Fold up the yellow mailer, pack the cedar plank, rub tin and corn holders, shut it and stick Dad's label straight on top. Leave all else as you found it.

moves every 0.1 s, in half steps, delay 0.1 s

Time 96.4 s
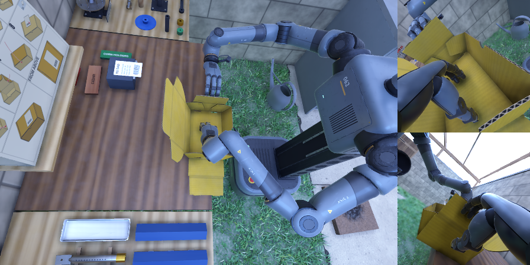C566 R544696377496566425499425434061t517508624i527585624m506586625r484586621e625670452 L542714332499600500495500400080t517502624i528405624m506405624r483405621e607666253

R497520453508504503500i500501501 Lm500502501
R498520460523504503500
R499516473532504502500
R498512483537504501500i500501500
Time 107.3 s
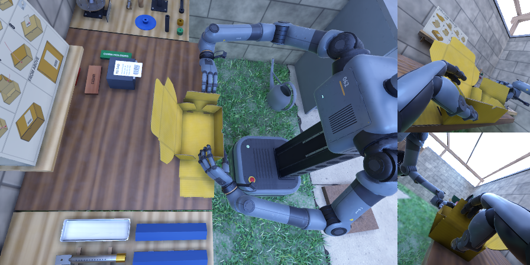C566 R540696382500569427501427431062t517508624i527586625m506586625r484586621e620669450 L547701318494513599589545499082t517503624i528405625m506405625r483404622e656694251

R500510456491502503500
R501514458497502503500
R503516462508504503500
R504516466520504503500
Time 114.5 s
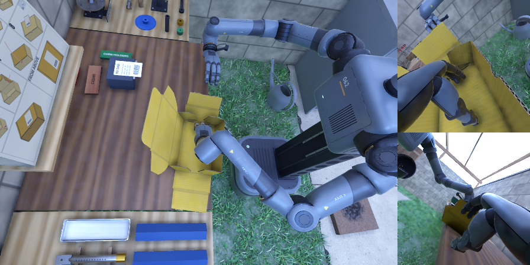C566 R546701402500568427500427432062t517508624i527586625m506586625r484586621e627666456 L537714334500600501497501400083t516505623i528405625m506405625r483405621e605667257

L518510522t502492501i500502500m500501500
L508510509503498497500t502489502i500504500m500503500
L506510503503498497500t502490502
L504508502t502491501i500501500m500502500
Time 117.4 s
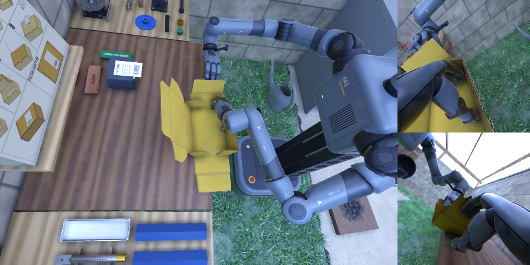C566 R546701402500568427500427432062t517508624i527586625m506586625r484586621e627666456 L558712361500600502512502401080t517502624i528405625m506405624r483405621e607673262

L467448433500504500500t500510498i501491499m500489500r499489500
L460436420500504500500t500515495i502485496m500484497r499484497
L461436421501504499500t500517493i502483493m500483494r499486495
L464438424504504499500t500519492i502484491m500482490r499487493
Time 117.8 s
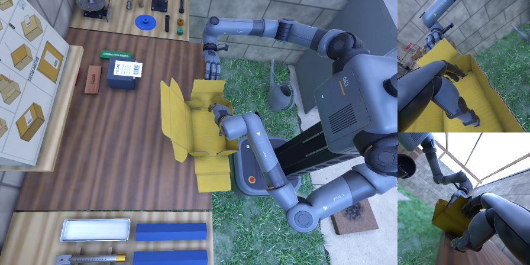C566 R546701402500568427500427432062t517508624i527586625m506586625r484586621e627666456 L551702347500600502510502401096t517513621i529393622m506392623r482392620e607666253

L468442428506500497500t500518489i502486490m500485490r498482487
L479454446513492490500t500515490i502485488m500486490
L491468464523486484500m500490492
L498476474526484481500t500504495r499494495
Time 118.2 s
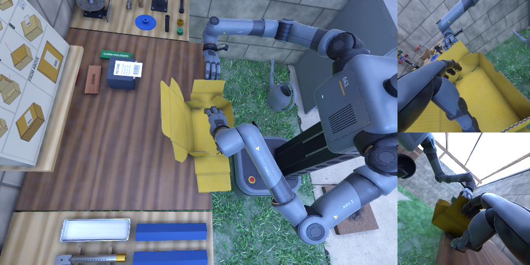C566 R546701402500568427500427432062t517508624i527586625m506586625r484586621e627666456 L546691335503600509512508401096t517533611i531377612m506375613r480375609e609663248

L501480480526482481500
L502482482527482482500
L503482480529482481500
L503480480529482481500
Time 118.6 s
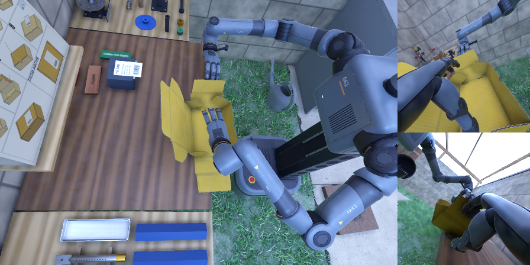C566 R546701402500568427500427432062t517508624i527586625m506586625r484586621e627666456 L546686331514594530527525407096t517537606i532370606m506369608r480369604e615666244

L503482480527482482500
L503488483527484482500
L503492483526484481500
L502498484526482481500e534520493
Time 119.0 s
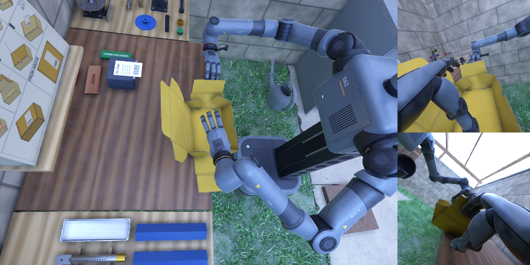C566 R546701402500568427500427432062t517508624i527586625m506586625r484586621e627666456 L547682328522581554545541421096t517537606i532370606m506369608r479369604e624672241

L503504486527482482500e537522493
L503510486527482482500
L503514486527484482500
L503514486527484482500
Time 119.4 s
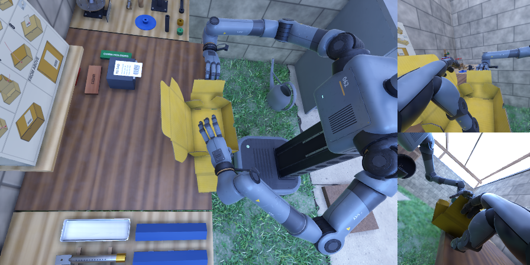C566 R546701402500568427500427432062t517508624i527586625m506586625r484586621e627666456 L548682325523567570559547435096t517536606i532370606m506369608r479369604e630676240

L505516487529482481500
L505518487529482481500
L505516487527482482500
L505518487527482482500
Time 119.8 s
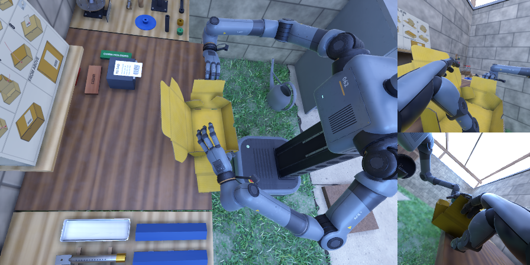C566 R546701402500568427500427432062t517508624i527586625m506586625r484586621e627666456 L549685323520545587575550457096t517536606i532370606m506369608r479369604e641685243

L506518489527482482500
L506520489527484482500
L505524490526484484500
L504538493520486486500
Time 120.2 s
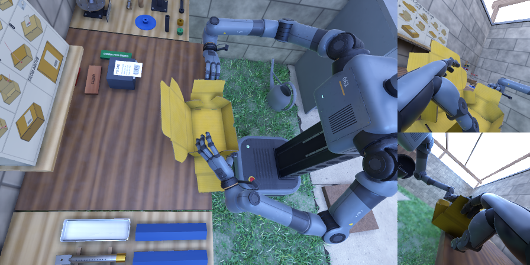C566 R546701402500568427500427432062t517508624i527586625m506586625r484586621e627666456 L549688321513523597586546478096t517536606i532370606m506369608r479369604e651691248

L504546496513492490500
L501540499507496496500e507510516
L503532500e503504509
L511520500e510504505
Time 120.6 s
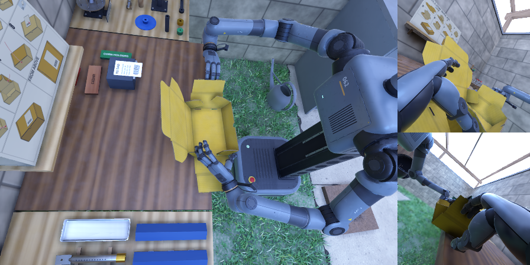C566 R546701402500568427500427432062t517508624i527586625m506586625r484586621e627666456 L550696320508514599590542487096t517536606i532370606m506369608r479369604e654694252

L521512502
L524512502
L524516502
L520520501
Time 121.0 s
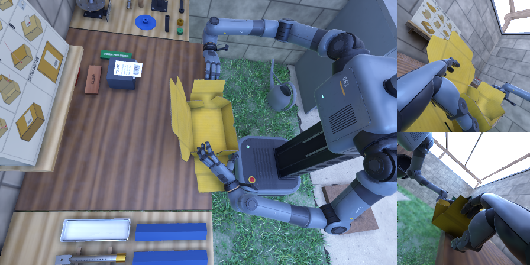C566 R546701402500568427500427432062t517508624i527586625m506586625r484586621e627666456 L554699321508514599589543487096t517536606i532370606m506369608r479368603e658695253

L517522501r500502502
L508520500r500503502
hold
hold
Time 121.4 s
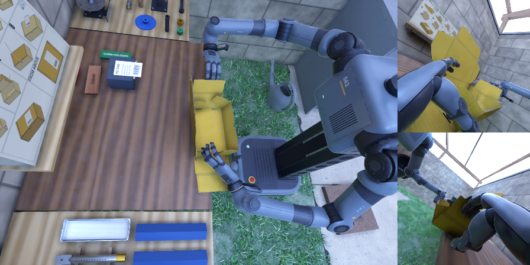C566 R547701402500568427500427432062t517508624i527586625m506586625r484586621e627666456 L557701321507514599588546487096t517536606i532370606m506369608r479368603e660696254

Lr500503502
L499512499
L503514500
L506516500
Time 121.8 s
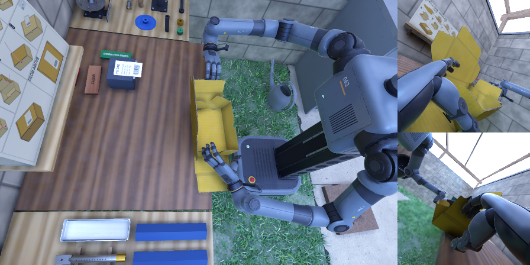C566 R546701402500568427500427432062t517508624i527586625m506586625r484586621e627666456 L558701321507514599588546487096t517536606i532370606m506369608r480370604e661696254

L503516506502490490500
L497514511502480490500r500501501
L494514514499474490500
L494512514499476490500
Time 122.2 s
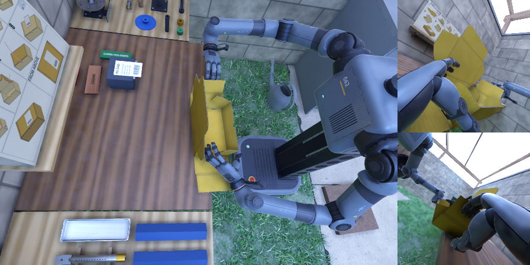C566 R546701402500568427500427432062t517508624i527586625m506586625r484586621e627666456 L558702323498514599589546495096t517536606i532370606m506369608r480370604e667697256

L494512508502484490500r500501501
hold
hold
hold
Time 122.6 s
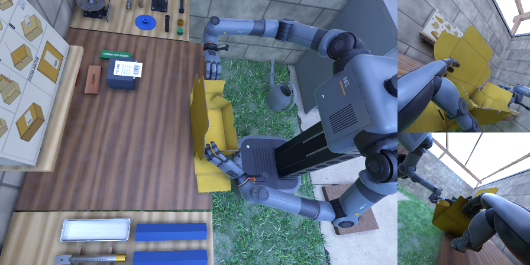C566 R546701402500568427500427432062t517508624i527586625m506586625r484586621e627666456 L558701325489514598589546504096t517536606i532370606m506369608r480370604e669698258

R495496489501498499500 L492510491t500495504i499506505m500506505r501506505
R494490476503496500500 L486506485503500492500t500491508i499511509m500511509r501511509
R492488471503494500500 L486506485t500490509i499512510m500512510r501512510
R492486471503494500500 L489506488502500493500t500500501i499512509m500512509r501512509
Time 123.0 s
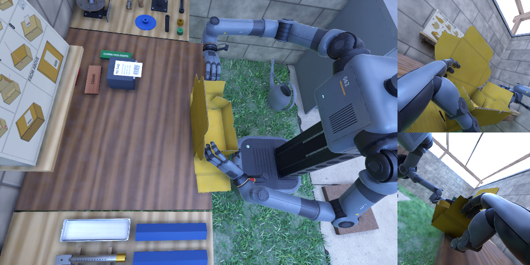C566 R546700399502569428501428431062t517508624i527586625m506586625r484586621e625666455 L556701324489514598589546504096t517532611i531377612m506376614r480375609e668697257

R494486473504496499500 L490508490t500506494i499512508m500512508r501514509
R495488474504496499500 L490508493502500493500i499513507m500513507r502515508
R494486473504496502500 L490508493i499513506m500513504r502515506
R494488473503496500500 L492508494503500494500t500490507i500503501m500501499r501511505
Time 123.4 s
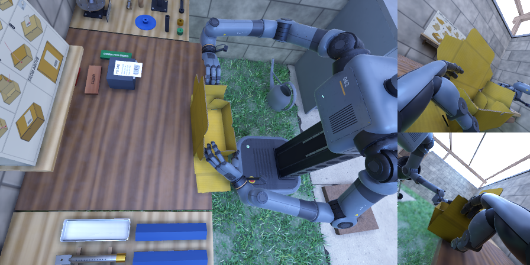C566 R545696393505571430504430429062t517508624i527586625m506586625r484586621e623665454 L555700322489514598588546504096t517536607i529392622m506391624r481385617e667697257

R496494484 L492508494t500480514i500507502m500501499
R497498494500498500500 L492508497500500494500t500482512i500504500m500498499
L492508497t500490506i500504501m500502501r501507502
L490508498t500492503i500504501m500508502r501509501
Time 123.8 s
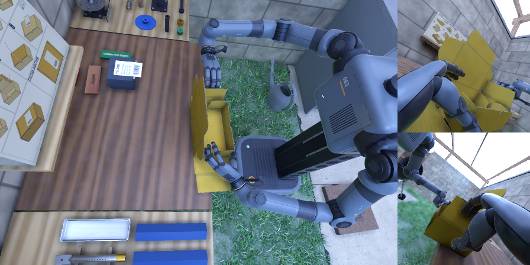C566 R545695390506572431506431428062t517508624i527586625m506586625r484586621e621665454 L554700321489514598588547503096t517520619i528400624m506393623r482390620e666698257

Lt500491502i500505501r501513501
L496510498502500496500t500489503i500506501m500508501r501514501
Lt500490503i500505501
Lt500492502i500504500m500503500
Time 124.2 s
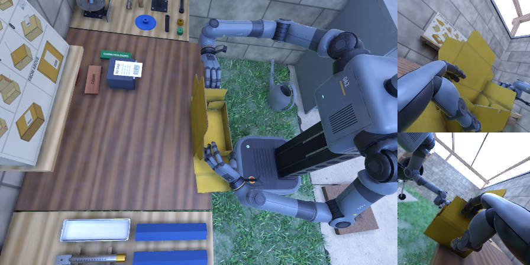C566 R545695390506572431506430428062t517508624i527586625m506586625r484586621e621665454 L553699321488514598588548504095t517514621i528404625m506401625r482397620e665698258

Lt500491502i500504500m500502500r501509501
Lt500490503i500503500m500503500r501510501
Lt500489503i500503500m500503500
Lt500482505i499510500m500509500r501515502
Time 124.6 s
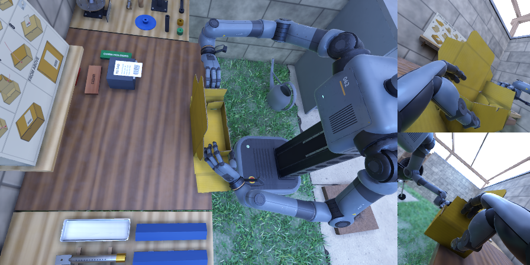C566 R545695390506572431505430428062t517508624i527586625m506586625r484586621e621665454 L553699321489514598587548503087t517511622i528409626m506405625r482399619e665698258

R497502500 Lt500485504i499508499r502516502
L496510498t500489503i500503499m500505500
R496502498 Lt500494502i500497500m500500499
Lt500496501i500496500m500498500
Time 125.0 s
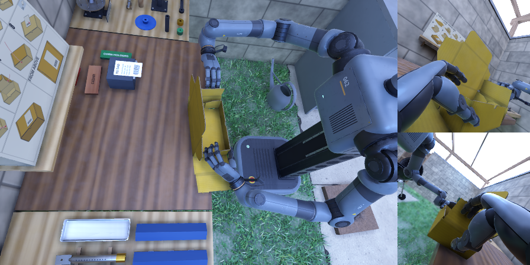C566 R544695390506572431505430428062t517508624i527586625m506586625r484586621e621665453 L553699321489514598587549503077t517507624i527417625m506412625r483401620e665698258

Lt500496501i500497500
Lt501496501i500498499m500498500
L497512497i500498500
Ri500501500 L499516499t500497501i500498500
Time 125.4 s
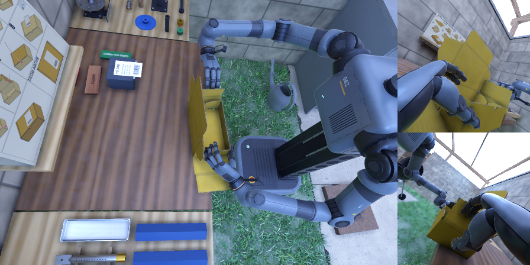C566 R544695390506572431506430428062t517508624i527585625m506586625r484586621e621665453 L553699321488514598587549504082t517510623i527413625m506410624r483404620e665698258

L500518497
L500522497
R490502493 Lt500498501
R475504482496498501500
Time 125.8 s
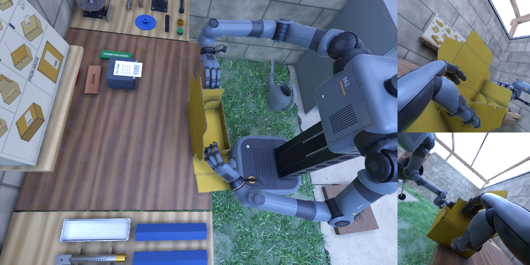C566 R544695390506572431506430428062t517508624i527586625m506586625r484586621e621665453 L553699321488513598587549503083t518509623i527411625m506409624r483403620e665698259

R470506471493496501500 Li500499500
R476506462490498501500i500501500
R487508460490502501500
R497510459492502500500
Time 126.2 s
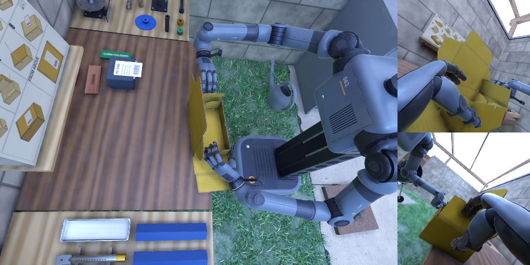C566 R539696383506567426508426433062t517508624i527586625m506586625r484586621e615668447 L553699321488514598587550503083t518509623i527411625m506409624r483403620e665698259

R501512458493502501500
R503518456497504503500
R501516466e503508497
R501510483
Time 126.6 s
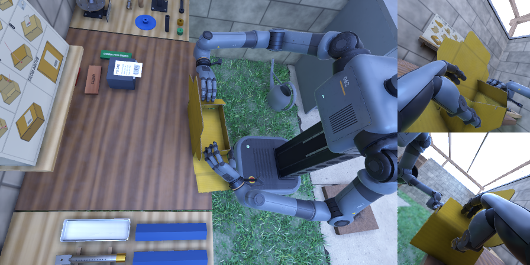C566 R540698375504564424507424436062t517508624i527586625m506586624r484586621e616671445 L553699321488514598587550503083t518509623i527411625m506409624r483403620e665698259

R497506494500500500500
R497504497
hold
hold
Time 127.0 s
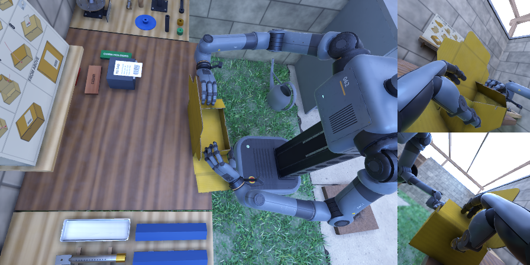C566 R540699373503564423507423436062t517508624i527586625m506586624r484586621e616672444 L553699321488514598587550503083t518509623i527411625m506409624r483403620e665698259

R499506493514502500500i500499500
R500510486528502504500
R502510484531502507500
R500510486531502507500m500500501
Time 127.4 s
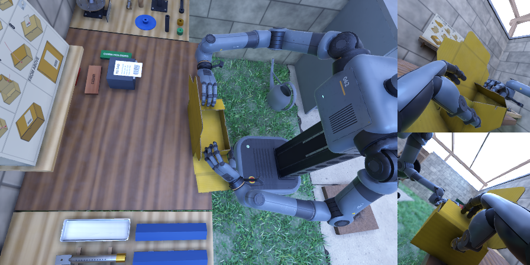C566 R541700373502571430508430429062t517508624i527586625m506586624r484586621e617670446 L553699321488514598587550503083t518509623i527411625m506409624r483403620e665698259

R500510489532502505500
R499508490531502507500e494466517
R497506494520502503500 Le500494489
hold
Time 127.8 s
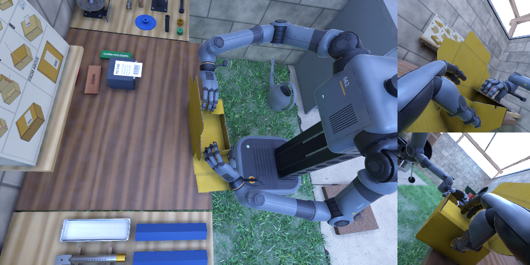C566 R541701371497586450510450414062t517508624i527586625m506586625r484586621e616663451 L553699321488514598587550503083t518509623i527411625m506409624r483403620e665698258

hold
hold
R497512497517500501500t500505500i500495500m500495499r500495500
R497520494532500502500
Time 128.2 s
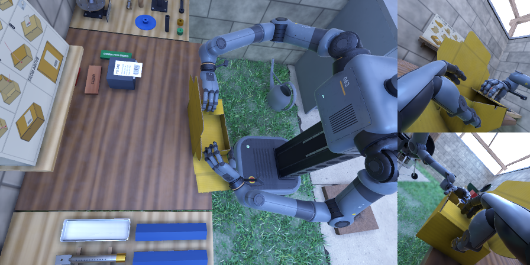C566 R541702371497588452509453412062t517508624i527586625m506587625r484586621e615661451 L553699321488514598587550503083t518509623i527411625m506409624r483403620e665698258

R497522494534500504500i500499500m500499500
R497518497528500504500t500504500i500502500m500502500r500495500
R496516498523500503500t500504500r500495500
R496514498521500502500t500504500r500495500
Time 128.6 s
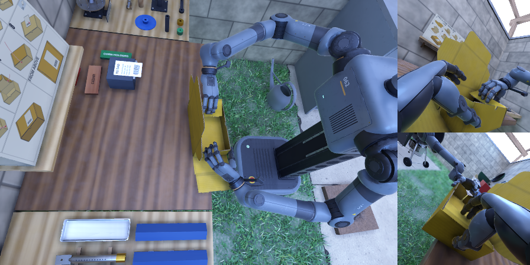C566 R541705371494596473510474404056t517513624i527585625m506585625r484580621e612657451 L553699321488514598587550503083t518510623i527411625m506409624r483403620e665698258

R497514500518500502500t500504500r500495500
R497514500517500501500t500504500r500500499
R496512501514500500500r500501500
R497510503513500502500t500503500
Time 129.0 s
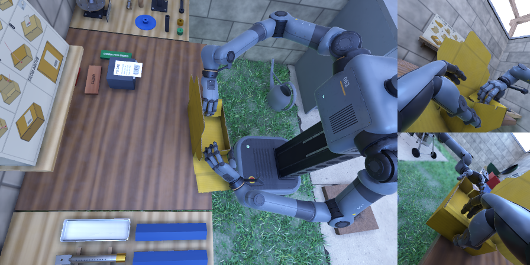C566 R541707372493599485511486402053t517517624i527586625m506586625r485576621e611655450 L553699321488514598587550503083t518510623i527411625m506409624r483403620e665698258

R497510503511502500500t500503500
R497510503510500499500t500503500i500499500
R497510503508500500500t500503500
R496510504508500500500t500503500
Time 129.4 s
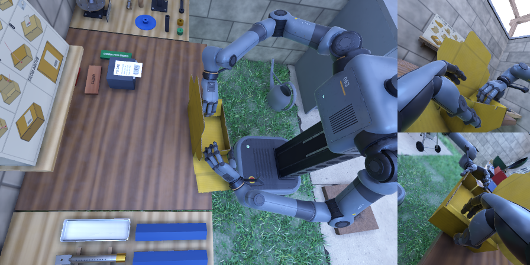C566 R541709372492599494511495401049t517521624i527586625m506586625r485578621e609654450 L553699321488514598587550503083t518510623i527411625m506409624r483403620e665698258

R496510504508500500500t500503500
R497508503507500499500e494488500
R497504503t500503500e497492500
R497502503499500499500e501498501
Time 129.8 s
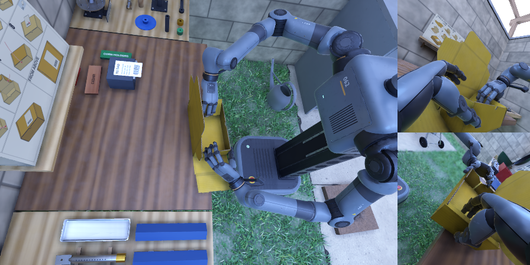C566 R540709373491600499511500401046t517524624i527586625m506586625r485579621e609652450 L553699321488514598587550503083t518510623i527411625m506409624r483403620e665698258

R497500503t500503500
R497500506t500503500
R496498504499500499500r500499500
R496498504t499503500r500499499
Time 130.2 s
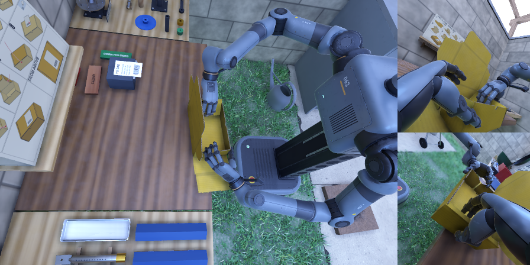C566 R540709374492600498511499401043t517527624i527586625m506586625r484580622e609652450 L553699321488514598587550503083t518510623i527411625m506409624r483403620e665698258

R496498504i500499500
R496498504497500500500r500499500
R496498504t500502500i500499500r500499500
R496498504
